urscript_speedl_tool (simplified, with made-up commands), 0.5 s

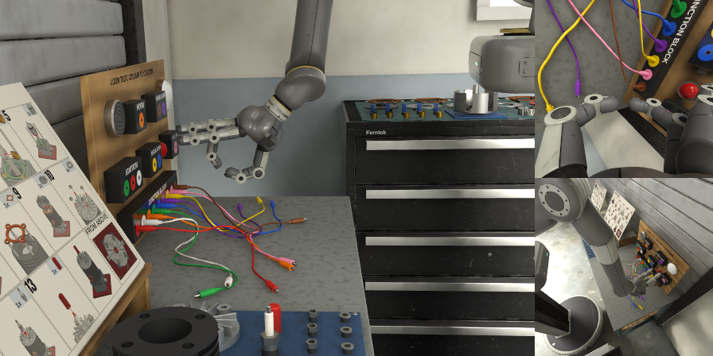R -113 312 1325, -69 72 1, -70 -67 -25, 15, tips 0 -20 158, 30 122 160, 0 18 160, -30 124 157. Base. Camera 411, -1 24 97, 100 3 0

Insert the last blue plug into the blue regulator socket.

speedl(in_tool([0.014, -0.036, -0.048, 0.09, -0.57, 1.45]), a=5)
rq_move(230)
set_thumb([0.000, 0.000, 0.000])
set_index([0.000, 0.002, -0.002])
set_middle([0.000, 0.000, 0.000])
set_ring([0.000, 0.000, 0.000])
set_base([0.000, 0.000, 0.000])
